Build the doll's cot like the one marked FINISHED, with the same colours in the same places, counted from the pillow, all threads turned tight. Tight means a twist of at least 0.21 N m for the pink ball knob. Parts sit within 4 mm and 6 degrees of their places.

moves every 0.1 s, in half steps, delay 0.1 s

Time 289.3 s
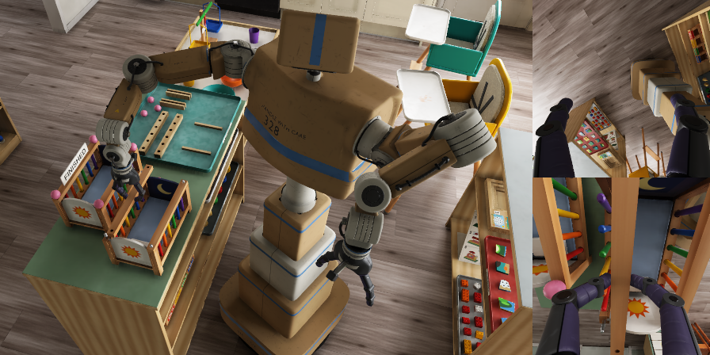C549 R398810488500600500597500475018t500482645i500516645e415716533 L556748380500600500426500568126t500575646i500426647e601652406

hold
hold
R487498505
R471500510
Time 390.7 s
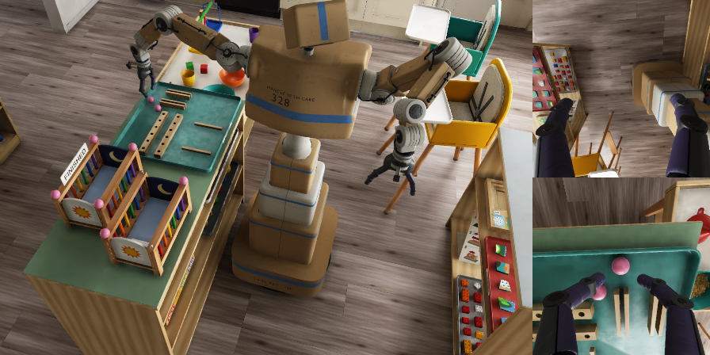C549 R378845672501600500532500595042t500470646i500529647e419738647 L613788487500600500404500528126t500575646i500426647e642693530

R502512501499486502500t500501500i500497499
R500526500501476503500t500505499i500491498
R497538501501480503500t500502500i500496499e505538513
R496544503501490503500i500501500e518558533
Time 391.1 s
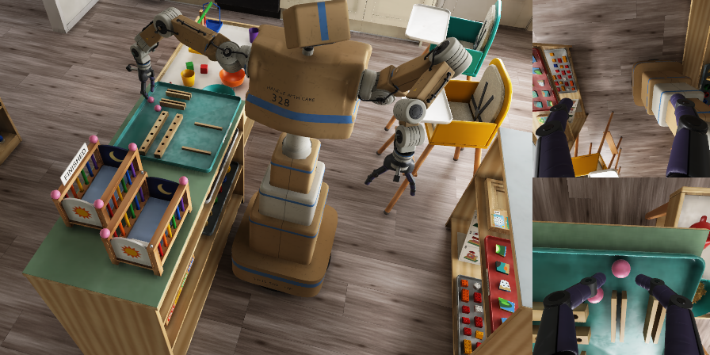C549 R378848672500600500522500597035t500473645i500525646e418740646 L613789487500600500404500528126t500575646i500426647e642693530

R503538499i500504501e522560533
R507526499t500501501i500499501e514544518
R507512499501500498500t500504501i500496501e505526504
R504504500e500516500
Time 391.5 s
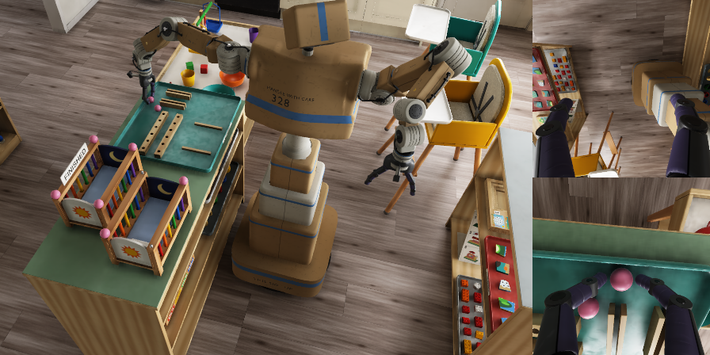C549 R378856672499600500520500598036t500473646i500526647e421750652 L613788487500600500404500528126t500575646i500426647e642693530

Rt500506500i500495500
Rt500506500i500494500
Rt500502499i500498499
Rt500507497i500489496
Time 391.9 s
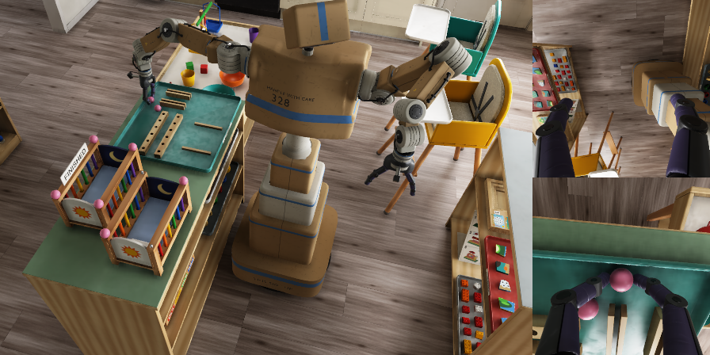C549 R378856672500600500520500598028t500478647i500522647e422752652 L613789487500600500404500528126t500575646i500426647e642693530

Rt500513495i500480492
Rt500517493i500475489
Ri500476490
R502494501 L502494501
